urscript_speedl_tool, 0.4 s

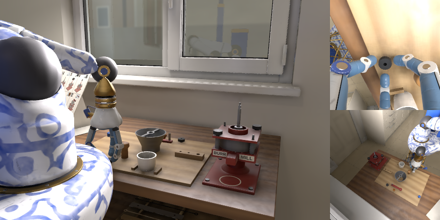R -169 317 760, 0 100 0, 93 0 36, 34, tips 0 -25 147, 22 13 147, -22 12 146. Camera 352, 0 23 97, 100 0 0

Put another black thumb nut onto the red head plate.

speedl(in_tool([0.001, 0.000, 0.021, 0.00, 0.00, 0.00]), a=5)
rq_move(194)
set_thumb([0.000, 0.000, 0.000])
set_index([0.000, 0.000, 0.000])
set_middle([0.000, 0.000, 0.000])
